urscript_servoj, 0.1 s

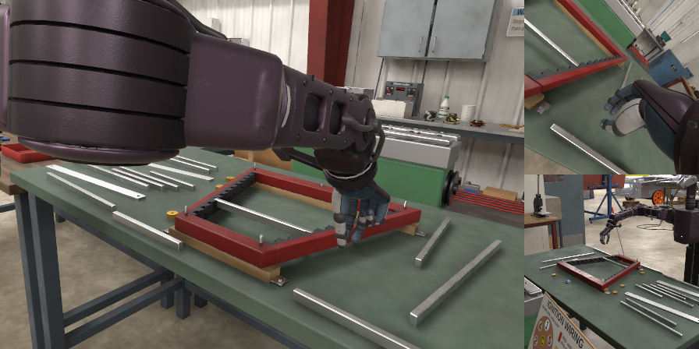R joints 108 78 -116 96 90 -44 5, 506 -382 114, 0 0 -100, 97 23 0, 15, tips 13 26 104, 20 53 105, 5 53 105, -9 34 55, -18 33 50. Torso joints 653. Base. Camera 95 -673 335, 61 74 -27, 78 -62 7
servoj([1.8885, 1.3668, -2.0260, 1.6702, 1.5705, -0.7730, 0.0809])
rq_move(209)
set_thumb([0.013, 0.026, 0.104])
set_index([0.020, 0.053, 0.105])
set_middle([0.005, 0.053, 0.105])
set_ring([-0.009, 0.034, 0.055])
set_little([-0.018, 0.033, 0.050])
set_torso([0.653])
set_base([0.000, 0.000, 0.0000])

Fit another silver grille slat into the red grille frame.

servoj([1.8538, 1.4171, -1.9910, 1.5342, 1.7134, -0.7882, -0.1600])
set_middle([0.006, 0.054, 0.105])
set_little([-0.017, 0.033, 0.049])
